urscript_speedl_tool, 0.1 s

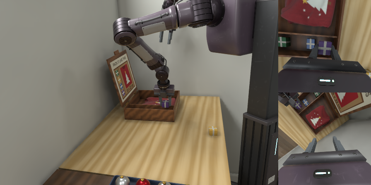R 151 183 1461, -17 98 4, -69 -15 71, 56. L 117 509 1214, 7 96 26, 96 0 -27, 40. Base. Camera 604, -3 33 94, 100 8 0

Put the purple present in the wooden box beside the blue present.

speedl(in_tool([0.000, 0.000, 0.000, 0.00, 0.00, 0.00]), a=5) # right
rq_move(125) # right
speedl(in_tool([0.001, -0.001, 0.005, 0.00, 0.00, 0.00]), a=5) # left
rq_move(169) # left
set_base([0.000, 0.000, 0.00])
